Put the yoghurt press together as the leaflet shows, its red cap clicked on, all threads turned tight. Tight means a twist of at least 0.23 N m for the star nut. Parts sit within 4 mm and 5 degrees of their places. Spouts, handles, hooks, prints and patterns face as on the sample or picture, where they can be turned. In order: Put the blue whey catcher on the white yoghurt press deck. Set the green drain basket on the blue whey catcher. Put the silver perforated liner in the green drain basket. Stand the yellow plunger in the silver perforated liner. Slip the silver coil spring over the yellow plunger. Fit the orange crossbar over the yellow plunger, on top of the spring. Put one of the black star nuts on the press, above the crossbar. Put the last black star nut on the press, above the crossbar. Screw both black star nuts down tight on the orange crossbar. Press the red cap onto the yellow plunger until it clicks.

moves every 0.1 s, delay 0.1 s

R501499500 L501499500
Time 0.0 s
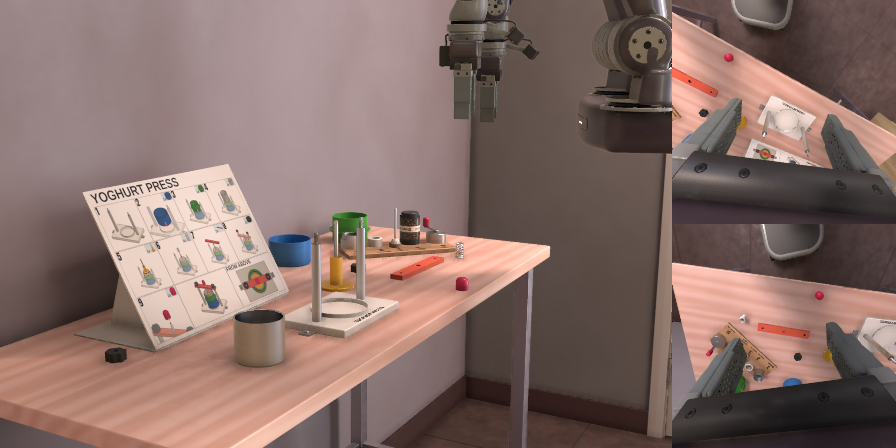C511 R578536728500600500478500402094e621425731 L554530655500600500478500403094e603423646

B503501501
B511505505
B522510510
B533515515
B542520519
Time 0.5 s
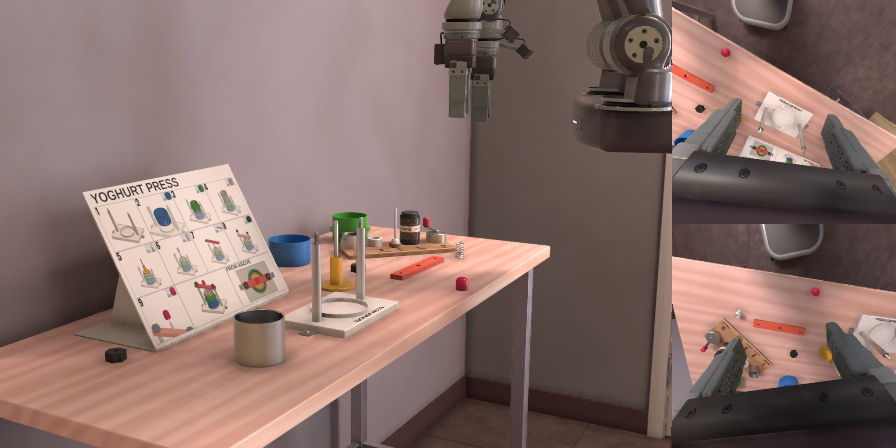C511 R572536725499600500480500402094e615425730 L550529652500600500480500402094e598423644

B549524522
B553525524
B557527526
B557527526
B556527526
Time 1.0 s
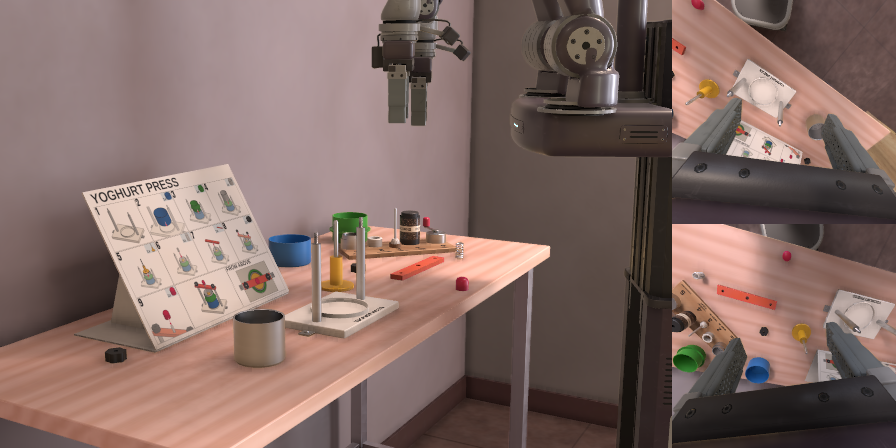C511 R532536707500600500490500400094e574425716 L517529633500600500490500401094e567423629

B552525524
B547522521
B540518518
B531514514
B520509510
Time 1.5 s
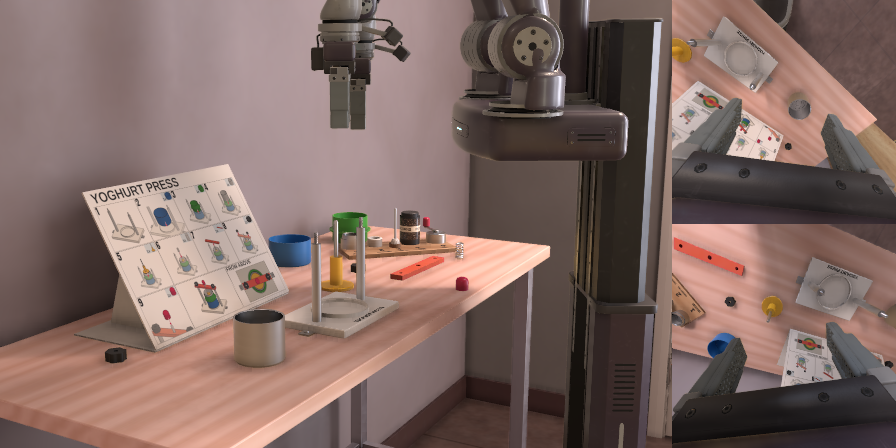C511 R506536692500600500497500400094e550425706 L496530616500600501497501400094e549423618

B509504504
hold
hold
hold
hold
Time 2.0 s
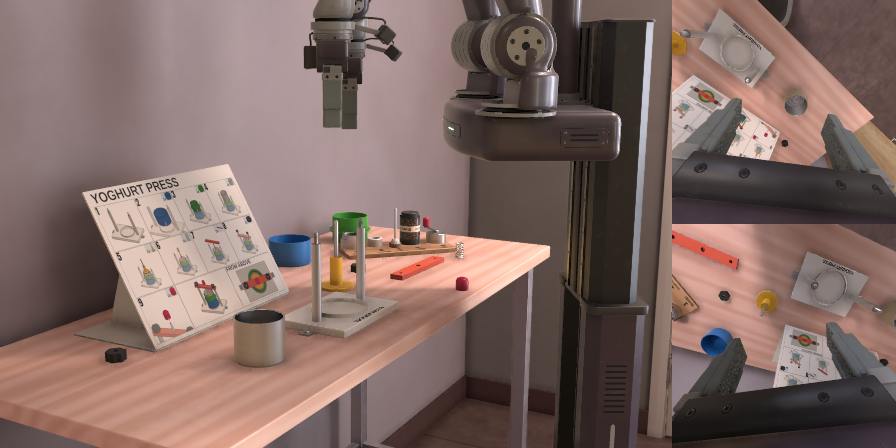C511 R504536690500600500498500400094e544425703 L495529615500600500498500400094e544423616

hold
hold
hold
hold
R499506508500500500460 L507499495500498500500
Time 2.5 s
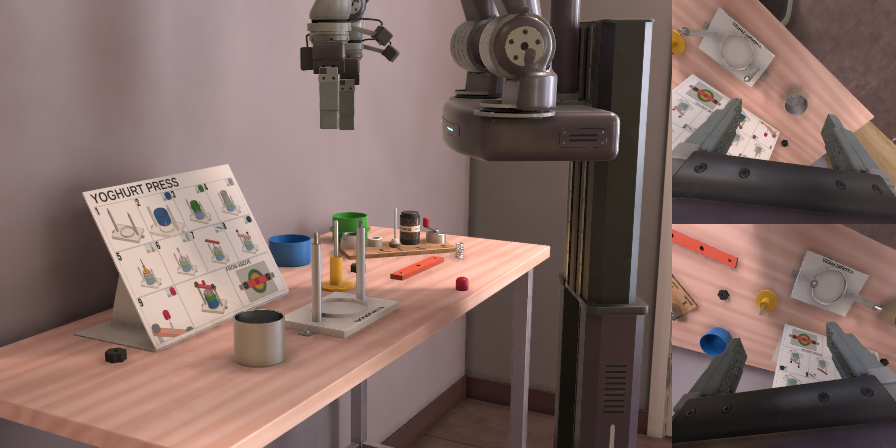C511 R503536690500600500498500400094e544425703 L494530614500600500498500400094e543423615

R493515516500500500460 L511499488500495500500
R488523523500500500460 L512500484499493500500
R485528529 L511500484499492500500
R484532532 L510499487500494500500
R484534534501500501460 L508499491500496500500
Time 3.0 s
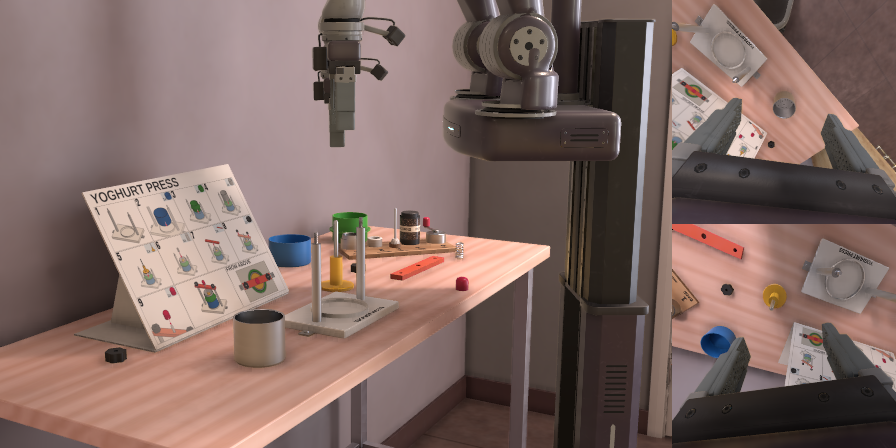C511 R497547701501600499498499400070e533430705 L499530607500600500509500400094e547422614

R484534535501500501470 L505499496
R484533535 L503499499
R483533535
R483533535
R484534534
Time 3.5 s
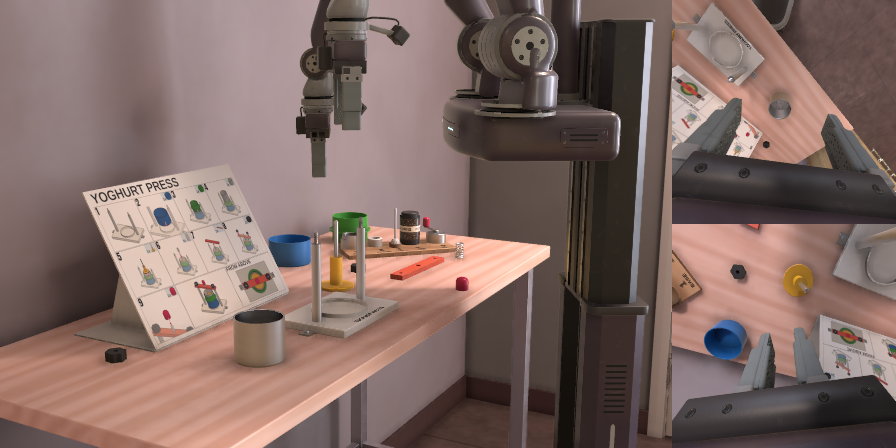C511 R486568721501600499498500400025e513448718 L500529605500600500511500401094e548421613

R484534534
R484533534
R483533534
R484533533
R485531532
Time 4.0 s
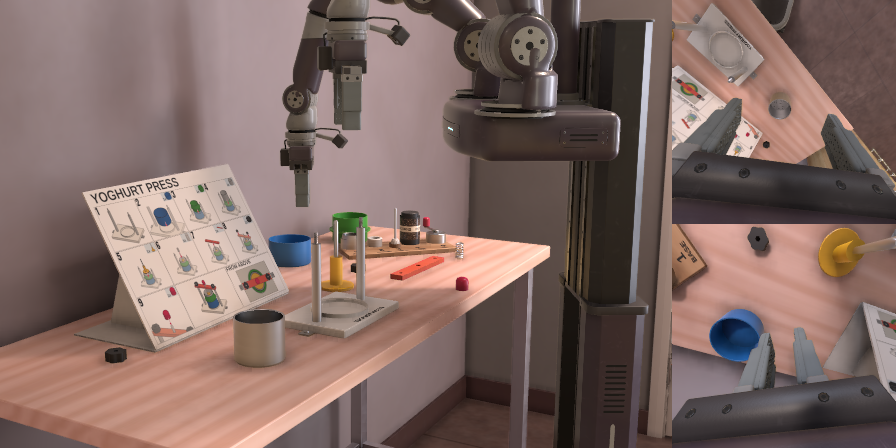C511 R476587740501600500498500400025e504467732 L500529606500600500511500401094e548421613

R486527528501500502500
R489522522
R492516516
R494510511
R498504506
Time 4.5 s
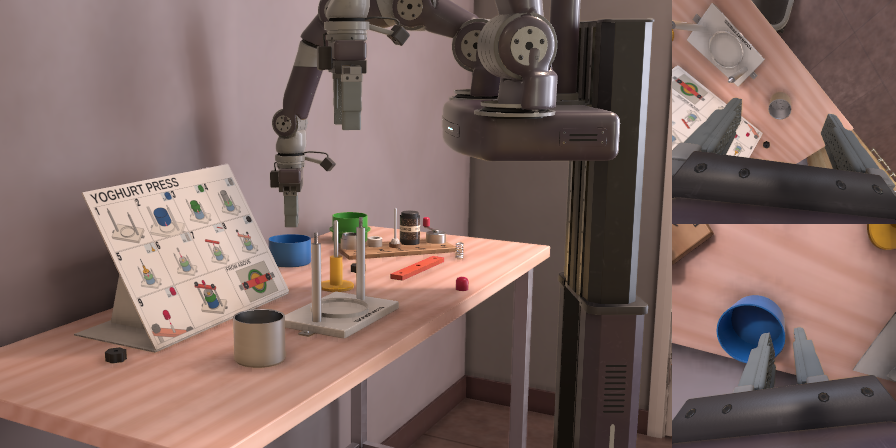C511 R470598751500600500498500400025e501481739 L500529606500600500511500401094e548421613

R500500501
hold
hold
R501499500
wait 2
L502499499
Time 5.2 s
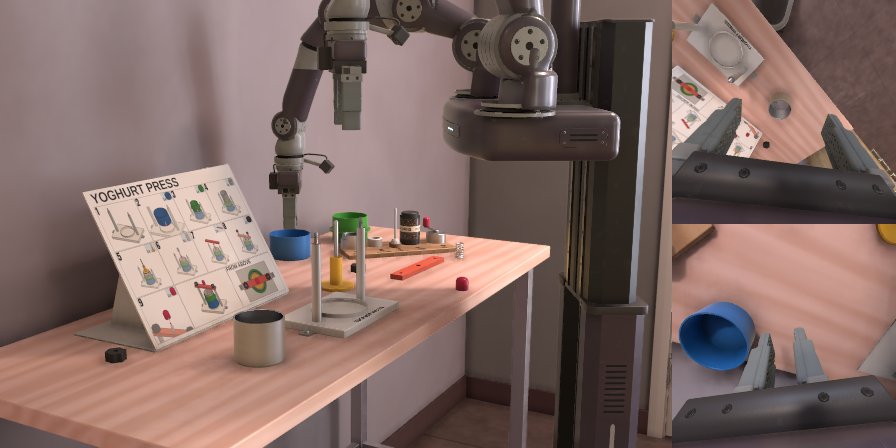C511 R469599751500600500498500400025e501481739 L500529606500600500511500401094e548421613

R502498499
hold
R501499500
hold
R500499505
R499499514
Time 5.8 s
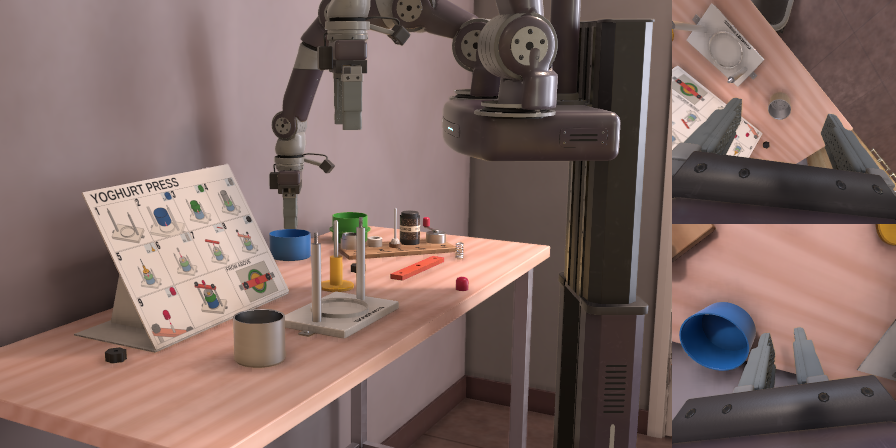C511 R469598752500600500498500400025e501481740 L500529605500600500511500401094e548421613

R498499522
R497498527500500500500
R498498525
R498499518
R499499511
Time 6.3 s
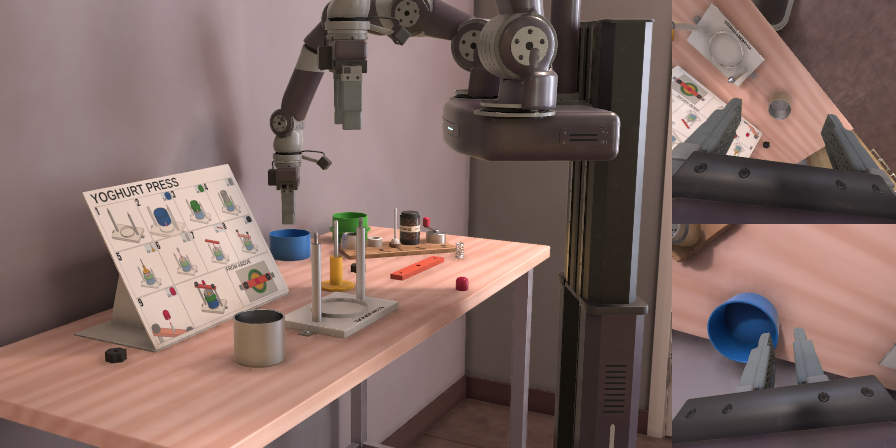C511 R468598765500600500498500400025e503484747 L500529606500600500511500401094e548421613

hold
hold
hold
hold
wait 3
R501508498
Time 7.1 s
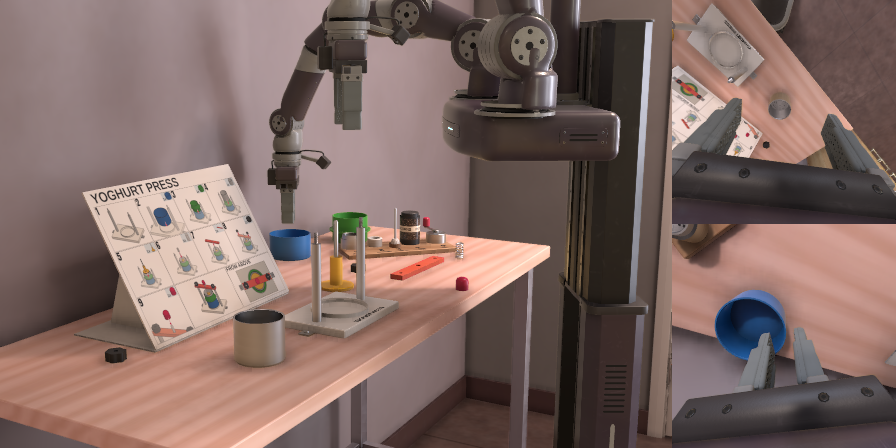C511 R468598766500600500498500400025e504485747 L500529606500600500511500401094e548421613

R501518498
R501524499
R501525500
R502521500
R501514499
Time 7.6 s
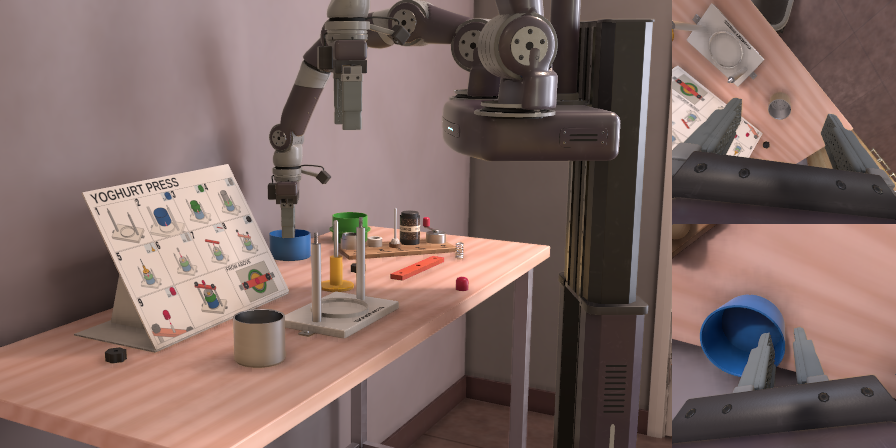C511 R468609766500600500498500400025e503496748 L500529606500600500511500401094e548421613

R501506499
hold
hold
R501499499500500500475
hold
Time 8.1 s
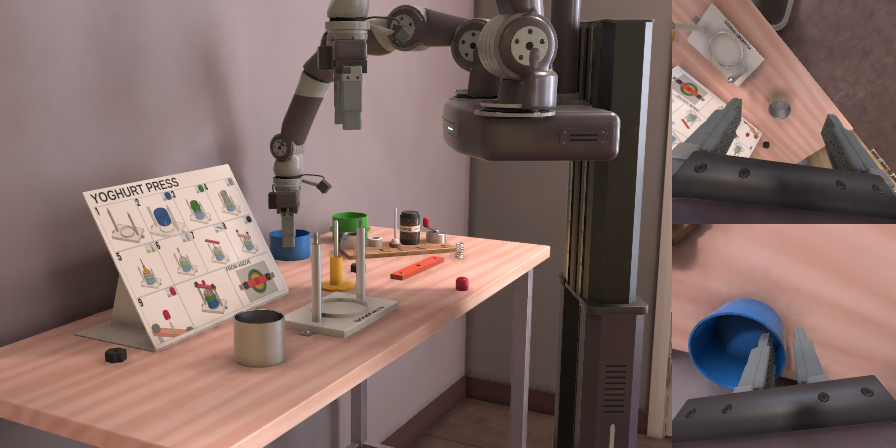C511 R468612766500600500498500400025e502498748 L500529606500600500511500401094e548421613

hold
hold
R501497499
R501487498
R502476495
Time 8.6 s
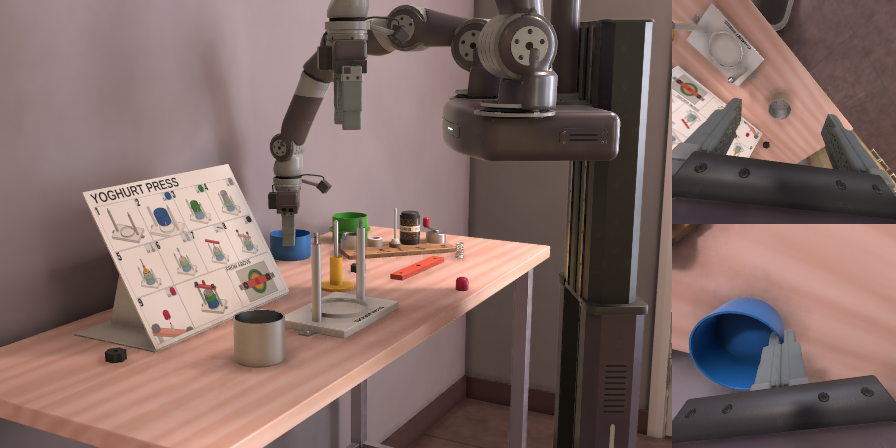C511 R468611766500600500498500400004e502496748 L500529606500600500511500401094e548421613

R507471481500498500500
R512470466500495500500
R514470457500493499500
R515471454499493499500
R515472454499493500500
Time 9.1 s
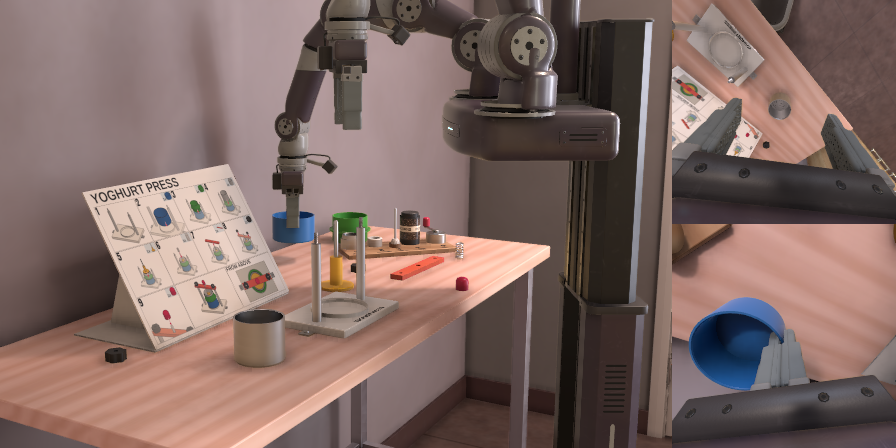C511 R472596750500600501506501400004e503476737 L500529606500600500511500401094e548421613

R515472455499492500500
R515472455499491499500
R516472455500491499500
R516472454500490499500
R516472453499490499500
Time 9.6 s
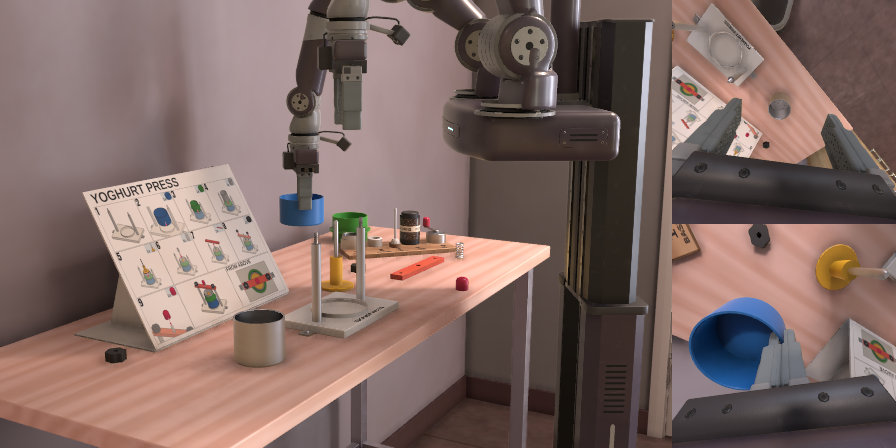C511 R480581726499600501521501402004e507458720 L500529605500600500511500401094e548421613

R516474453499490499500
R515477453499489500500
R516481451499489500500
R517486450499489499500
R517489449499488499500
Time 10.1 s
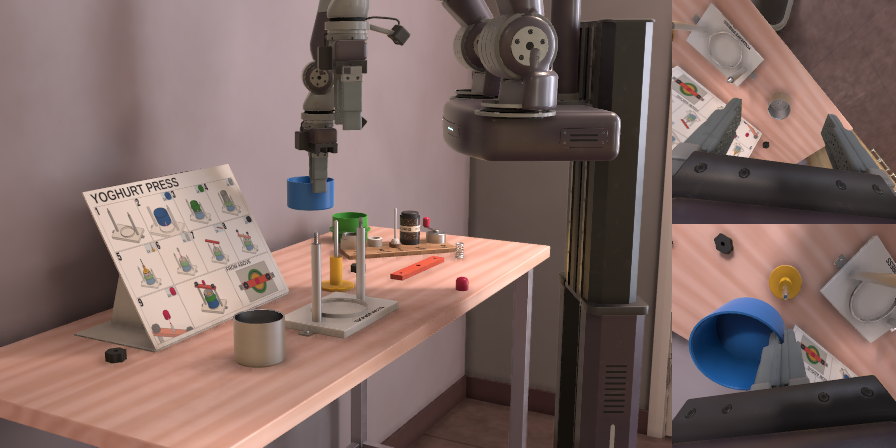C511 R488570703499600501538501408004e514449705 L500529605500600500511500401094e548421613

R517489449499489500500
R517489449499489500500
R517489448499489500500
R518491448499490499500
R517494448499491499500
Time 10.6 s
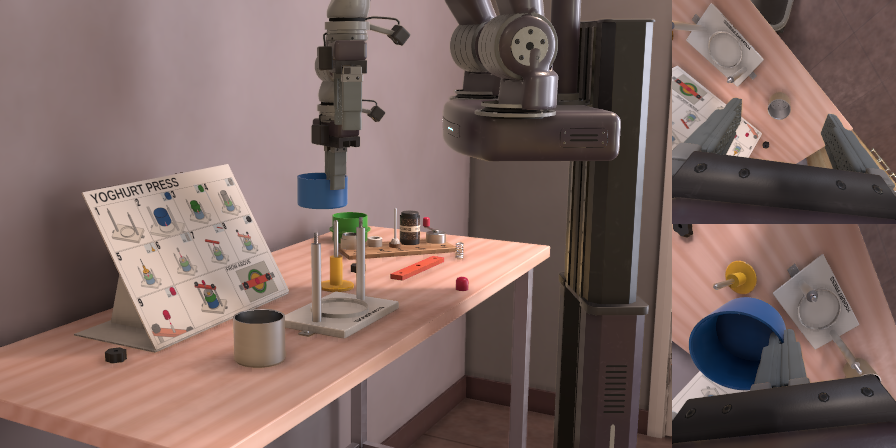C511 R498564672499600501558501419004e525444684 L500529605500600500511500401094e548421613

R517499449499491500500
R517507451499492500500
R513522461499495500500
R509537474499497500500
R505547488499498500500
